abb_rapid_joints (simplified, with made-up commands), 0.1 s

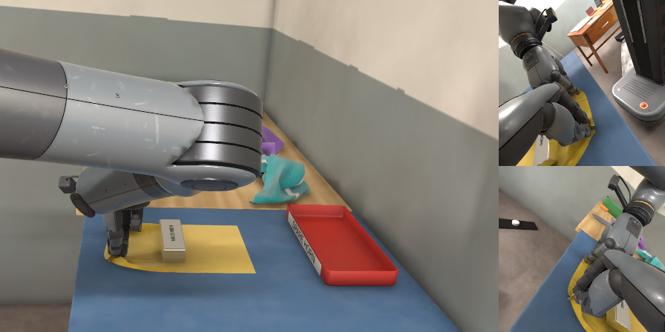R joints 83 23 -102 107 42 -32 52, 386 205 21, 0 3 -100, 24 97 3, 0, tips 17 39 120, 23 46 123, 6 39 120, -13 42 57. L joints -1 61 -6 115 97 -87 -74, 407 295 21, -1 -2 -100, 16 99 -2, 0, tips 16 -37 124, 24 -50 125, 6 -47 124, -13 -40 59. Torso joints 624. Camera 183 -753 494, 39 87 -30, 92 -38 10
T_ROB_R: MoveAbsJ [82.7,23.1,-102.2,107.3,41.8,-32.4,51.5], v10, fine, tool0;
T_ROB_R: g_MoveTo 0.0;
T_ROB_R: Set_thumb [16.9,38.6,120.0];
T_ROB_R: Set_index [23.4,46.3,123.4];
T_ROB_R: Set_middle [5.6,38.8,119.6];
T_ROB_R: Set_ring [-13.4,41.6,57.1];
T_ROB_L: MoveAbsJ [-0.6,60.7,-5.7,115.3,97.4,-86.6,-73.5], v10, fine, tool0;
T_ROB_L: g_MoveTo 0.0;
T_ROB_L: Set_thumb [16.4,-36.7,124.1];
T_ROB_L: Set_index [23.7,-50.1,124.8];
T_ROB_L: Set_middle [5.6,-47.1,124.5];
T_ROB_L: Set_ring [-13.3,-40.3,59.4];
Set_torso [623.5];

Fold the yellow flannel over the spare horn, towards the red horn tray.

T_ROB_R: MoveAbsJ [86.9,24.2,-102.7,107.6,46.6,-30.9,50.3], v200, fine, tool0;
T_ROB_R: Set_thumb [20.9,59.6,110.1];
T_ROB_R: Set_index [22.5,30.8,115.5];
T_ROB_R: Set_middle [5.6,32.0,114.7];
T_ROB_R: Set_ring [-13.4,42.2,56.9];
T_ROB_L: MoveAbsJ [2.5,60.8,-5.8,114.6,98.5,-87.9,-71.9], v150, fine, tool0;
T_ROB_L: Set_thumb [22.3,-73.8,105.4];
T_ROB_L: Set_index [21.7,-29.9,114.7];
T_ROB_L: Set_middle [5.6,-31.1,113.9];
T_ROB_L: Set_ring [-13.2,-41.3,57.1];
Set_torso [625.8];
